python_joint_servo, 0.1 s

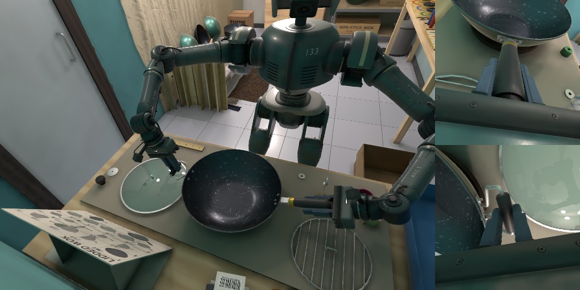R joints 102 52 -118 76 -58 69 -167, 531 -314 108, 0 33 -94, 1 -94 -33, 17. L joints 66 49 -81 75 -33 61 -91, 524 155 104, 1 -91 -42, -100 -2 1, 31. Torso joints 353. Base. Camera 954 110 748, -63 -35 -69, -39 91 -10
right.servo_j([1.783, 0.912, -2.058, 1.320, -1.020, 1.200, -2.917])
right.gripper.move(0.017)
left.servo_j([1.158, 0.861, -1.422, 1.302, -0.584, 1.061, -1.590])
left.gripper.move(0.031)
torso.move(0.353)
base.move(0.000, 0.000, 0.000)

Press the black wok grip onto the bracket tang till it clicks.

right.servo_j([1.776, 0.909, -2.052, 1.320, -1.007, 1.197, -2.923])
right.gripper.move(0.013)
left.servo_j([1.159, 0.865, -1.422, 1.303, -0.586, 1.071, -1.592])
left.gripper.move(0.000)
